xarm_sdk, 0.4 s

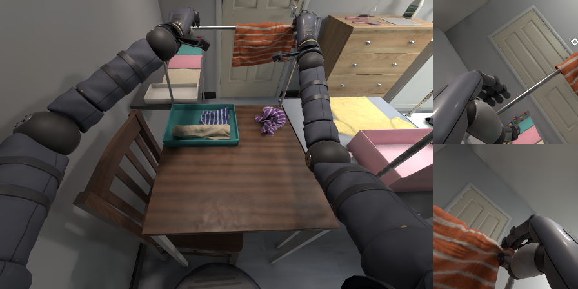R 867 -356 1167, 95 -14 -26, 26 -4 96, 0, tips 15 43 122, 20 57 124, 4 58 124, -13 59 121, -28 56 109. L 804 22 1170, 77 -23 -59, -57 17 -81, 45, tips 14 -17 124, 21 -77 125, 4 -77 126, -13 -78 122, -27 -80 109. Base. Head -4 48. Camera 129 -5 1347, 67 -5 -74, -7 -100 0
right.set_servo_cartesian([867.4, -355.8, 1167.0, 105.2, 0.0, 81.4])
right.set_gripper_position(0)
right.move_thumb(15.4, 43.0, 121.9)
right.move_index(20.3, 56.8, 124.4)
right.move_middle(4.2, 58.3, 124.0)
right.move_ring(-12.6, 59.3, 120.9)
right.move_little(-27.7, 56.5, 109.2)
left.set_servo_cartesian([804.1, 22.4, 1170.0, -126.2, -0.1, -106.5])
left.set_gripper_position(401)
left.move_thumb(14.5, -16.5, 124.1)
left.move_index(21.3, -76.7, 125.3)
left.move_middle(3.5, -76.9, 125.7)
left.move_ring(-12.8, -77.6, 121.6)
left.move_little(-27.4, -79.6, 109.4)
base.move(0.0, 0.0, 0.0)
head.move(-4.1, 48.0)

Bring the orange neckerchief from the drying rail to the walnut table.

right.set_servo_cartesian([878.4, -328.1, 1166.7, 105.3, 0.0, 83.5])
right.move_thumb(16.3, 47.6, 120.4)
right.move_index(20.5, 52.5, 123.0)
right.move_middle(4.2, 57.8, 123.8)
right.move_ring(-12.4, 58.9, 120.9)
right.move_little(-27.8, 56.8, 109.2)
left.set_servo_cartesian([804.1, 2.3, 1170.0, -126.3, 0.0, -107.7])
left.set_gripper_position(400)
left.move_thumb(14.6, -16.9, 124.1)
left.move_index(21.3, -76.6, 125.3)
left.move_middle(3.6, -76.3, 125.6)
left.move_ring(-12.7, -77.3, 121.6)
left.move_little(-27.5, -78.9, 109.4)
base.move(0.0, 0.0, -2.9)
